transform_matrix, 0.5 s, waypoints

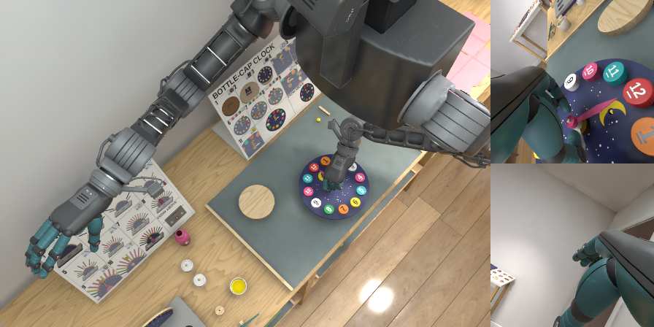R 747 -83 649, 72 16 -67, 67 6 74, 96, tips 15 -12 123, 21 106 124, 4 106 125, -13 107 122. L 90 63 60, 2 22 -98, -99 -15 -5, 16, tips 16 -25 107, 17 -68 108, 7 -44 66, -10 -42 58. Base. Camera 602 313 1439, -24 -34 -91, -71 70 -8
right matrix: -0.159 0.674 0.722 0.747 0.985 0.061 0.160 -0.083 0.063 0.736 -0.674 0.649; gripper: 0.096; thumb: 0.015 -0.012 0.123; index: 0.021 0.106 0.124; middle: 0.004 0.106 0.125; ring: -0.013 0.107 0.122
left matrix: 0.154 -0.988 0.018 0.090 -0.965 -0.147 0.219 0.063 -0.214 -0.052 -0.976 0.060; gripper: 0.016; thumb: 0.016 -0.025 0.107; index: 0.017 -0.068 0.108; middle: 0.007 -0.044 0.066; ring: -0.010 -0.042 0.058
base: 0.000 0.000 0.000

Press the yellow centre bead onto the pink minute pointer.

right matrix: -0.159 0.674 0.722 0.747 0.985 0.061 0.160 -0.084 0.064 0.736 -0.674 0.649
left matrix: 0.142 -0.990 0.021 0.088 -0.966 -0.134 0.219 0.059 -0.214 -0.051 -0.975 0.067; gripper: 0.017; thumb: 0.017 -0.024 0.107; index: 0.017 -0.070 0.108; middle: 0.007 -0.044 0.074; ring: -0.010 -0.041 0.065
